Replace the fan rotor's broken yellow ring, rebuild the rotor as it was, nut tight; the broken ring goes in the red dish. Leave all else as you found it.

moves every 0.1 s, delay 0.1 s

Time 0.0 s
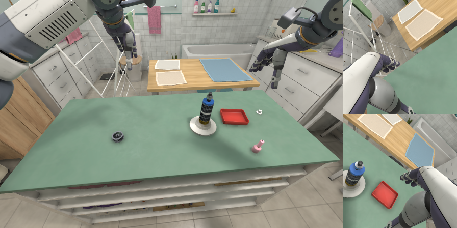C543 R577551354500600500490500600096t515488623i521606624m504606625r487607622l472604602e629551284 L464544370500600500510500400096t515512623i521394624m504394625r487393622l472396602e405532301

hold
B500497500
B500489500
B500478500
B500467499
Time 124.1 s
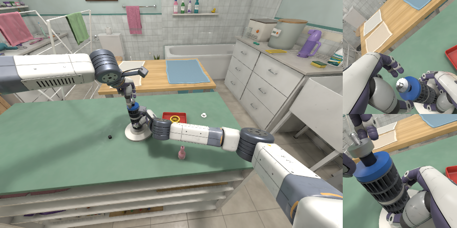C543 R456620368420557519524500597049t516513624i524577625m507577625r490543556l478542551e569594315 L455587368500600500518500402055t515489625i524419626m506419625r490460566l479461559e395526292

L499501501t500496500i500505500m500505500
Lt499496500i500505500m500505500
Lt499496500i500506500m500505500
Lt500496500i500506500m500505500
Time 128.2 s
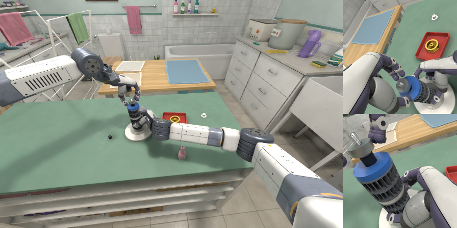C543 R456620368420557519524500597049t516513624i525577625m506577625r490543556l478542551e569594315 L455588368499600500444499417039t515480624i524426625m506426625r490460565l478460558e385542289

L501500501501450500500l501501501
L500500501500446499500
L500500501500446499500
L500500501500448500500
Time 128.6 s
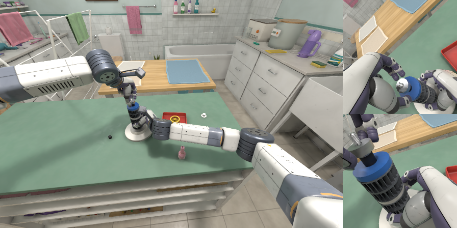C543 R456620368420557519524500597049t516513624i525577625m506577625r490543556l478542551e569594315 L455588368501600500516500401039t515480624i524426625m506426625r490460566l479461559e391537293

L500500501500460501500
L500500501500477501500
hold
L500501500
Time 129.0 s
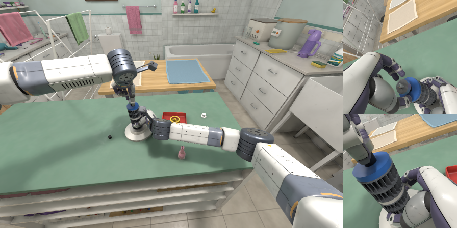C543 R456620368420557519524500597049t516513624i525577625m506577625r490543556l478542551e569594315 L455587368500600501551501414039t515480624i524426625m506426625r490460566l479461559e399535298

hold
Lt500495500i500505500m500505500
hold
Lt500495500i500505500m500505500
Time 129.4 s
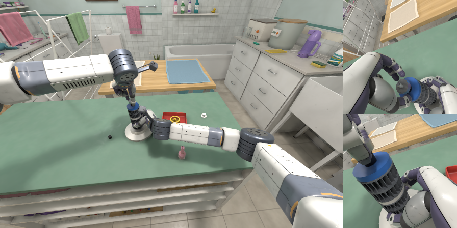C543 R456620368420557519524500597049t516513624i525577625m506577625r490543556l478542551e569594315 L455588368500600501551501414034t515478624i524429625m506429625r490460566l479461559e399535298

Lt499496500i500505500m500505500
Lt499496500i500505500m500505500
Lt500496500i500505500m500505500
Lt500501500i500501500m500505500
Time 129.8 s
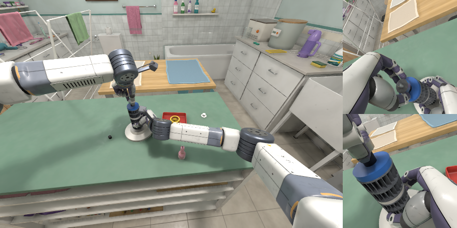C543 R456620368420557519524500597049t516513624i525577625m506577625r490543556l478542551e569594315 L455588368500600500551501414024t515474625i524434626m506435626r490460566l479461559e399535299

Lt500494499i499503499m500503499
Lt501481494i499509497m500507496r500499498l500500498
Lt502476492i498511496m500509495r500500497
Ll501500497
Rt500524496i498489498m500489497 Lt502478493i498512497m500510496r500500497
L499500501500503500500r500500497l501499497
